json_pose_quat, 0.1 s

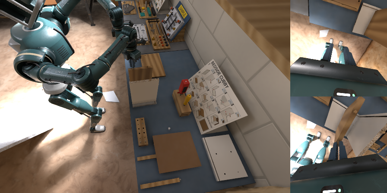R 528 -170 1114, 0 -1 -100, 64 -77 1, 6. L 471 36 1111, -1 1 -100, 3 -100 -1, 34. Base. Camera 508 -777 1712, 9 53 -85, 99 -15 1
{"right": {"position": [0.528, -0.170, 1.114], "rotation": [0.005, 0.940, 0.342, 0.000], "gripper": 0.006}, "left": {"position": [0.471, 0.036, 1.111], "rotation": [0.003, -1.000, -0.014, 0.004], "gripper": 0.034}, "base": [0.000, 0.000, 0.000]}

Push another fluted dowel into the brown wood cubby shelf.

{"right": {"position": [0.528, -0.170, 1.103], "rotation": [0.005, 0.940, 0.342, -0.001], "gripper": 0.000}}
